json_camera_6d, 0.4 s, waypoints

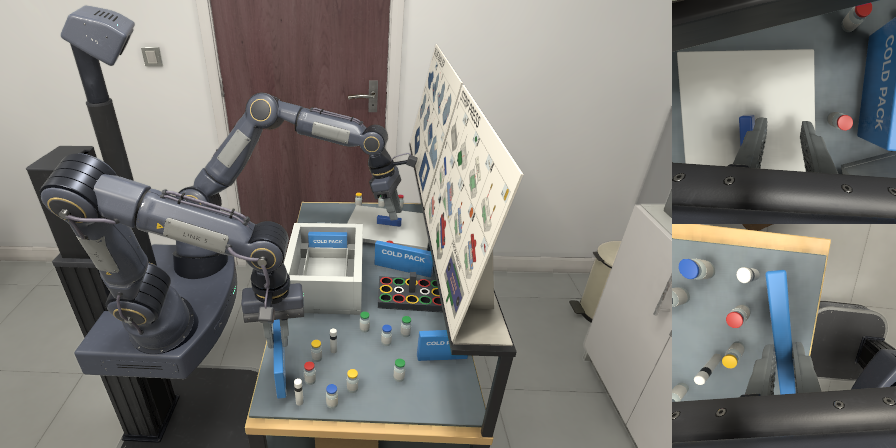R -116 229 909, 2 85 52, -99 8 -10, 17. L 171 -34 1328, 31 87 39, -38 49 -78, 34. Base. Camera 774, -2 -85 -52
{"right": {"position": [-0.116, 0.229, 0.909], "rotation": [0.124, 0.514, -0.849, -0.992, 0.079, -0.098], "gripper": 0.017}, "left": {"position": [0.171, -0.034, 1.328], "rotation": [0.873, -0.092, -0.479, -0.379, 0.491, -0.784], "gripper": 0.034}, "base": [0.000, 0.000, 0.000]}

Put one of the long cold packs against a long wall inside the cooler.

{"right": {"position": [-0.107, 0.077, 0.965], "rotation": [0.051, 0.522, -0.851, -0.999, 0.041, -0.034], "gripper": 0.000}, "left": {"position": [0.171, -0.034, 1.329], "rotation": [0.873, -0.092, -0.480, -0.379, 0.491, -0.784], "gripper": 0.034}, "base": [0.000, 0.000, 0.000]}
